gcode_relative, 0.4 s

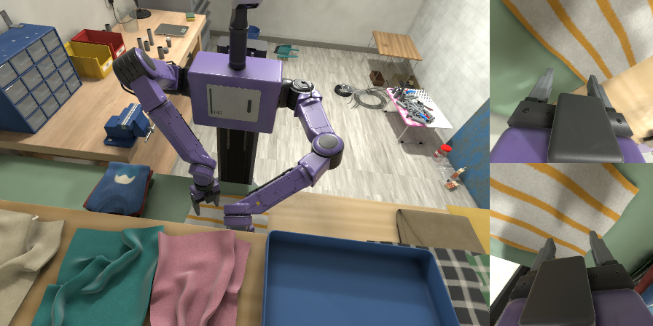R 439 -49 849, 10 3 -99, 63 -78 4, 67. L 572 90 850, 2 5 -100, -63 78 3, 67. Base. Camera 912 101 1686, -65 -3 -76, -12 99 6

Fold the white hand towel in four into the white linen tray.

T1 G91 G1 X-37.5 Y35.7 Z-5.3 A1.0 B0.0 C-13.9 S67.3
T2 G91 G1 X-5.8 Y-27.3 Z-5.4 A-2.3 B2.9 C-13.9 S67.3
